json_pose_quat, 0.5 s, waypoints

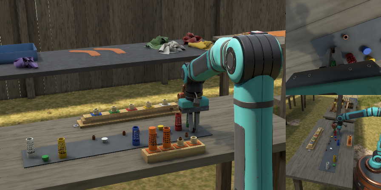R 638 -49 24, 0 0 -100, 0 100 0, 12. Camera -786 497 634, 93 -22 -30, -24 -97 -3
{"arm": {"position": [0.638, -0.049, 0.024], "rotation": [0.001, 0.001, -1.000, 0.000], "gripper": 0.012}}

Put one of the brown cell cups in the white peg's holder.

{"arm": {"position": [0.647, -0.047, 0.079], "gripper": 0.008}}
